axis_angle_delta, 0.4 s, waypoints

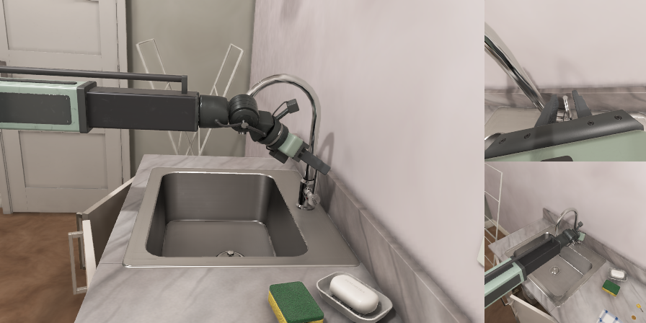R 55 -933 1060, 17 -83 -54, -98 -21 1, 34. Camera -833 -579 1375, 93 -16 -32, -15 -99 7

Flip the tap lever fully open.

position: 0.0 0.2 0.0; rotation: 0.24 0.28 0.93 0.6; gripper: 0.9
